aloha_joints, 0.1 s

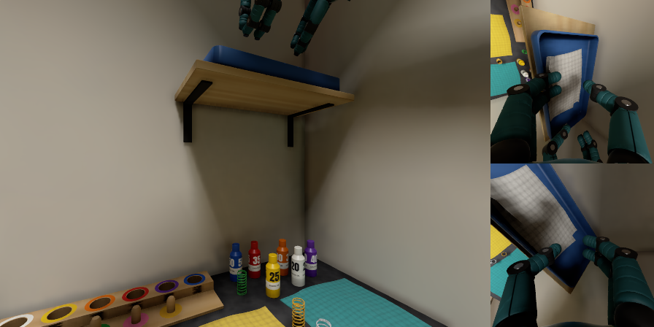R joints 123 55 -50 68 85 -82 49, 666 -121 540, 64 36 -67, 76 -21 61, 32, tips 0 -25 146, 12 24 147, -12 24 147. L joints 154 24 -93 48 -88 100 77, 590 -8 536, 59 31 -74, 66 34 67, 33, tips 0 25 145, 12 -24 147, -12 -24 147. Torso joints 432. Base. Head 0 0. Camera 193 0 280, 100 0 0, 0 -100 0
[2.686, 0.410, -1.627, 0.845, -1.538, 1.746, 1.345, 0.26, 0.000, 0.025, 0.145, 0.012, -0.024, 0.147, -0.012, -0.024, 0.147, 2.150, 0.965, -0.877, 1.192, 1.483, -1.437, 0.849, 0.25, 0.000, -0.025, 0.146, 0.012, 0.024, 0.147, -0.012, 0.024, 0.147, 0.432, 0.000, 0.000, 0.000, -0.001, 0.001]

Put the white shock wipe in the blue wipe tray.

[2.683, 0.410, -1.627, 0.846, -1.538, 1.744, 1.345, 0.26, 0.000, 0.025, 0.145, 0.012, -0.025, 0.147, -0.012, -0.024, 0.147, 2.143, 0.961, -0.880, 1.201, 1.465, -1.408, 1.023, 0.25, 0.000, -0.025, 0.145, 0.012, 0.024, 0.147, -0.012, 0.024, 0.147, 0.432, 0.000, 0.000, 0.000, -0.002, 0.003]
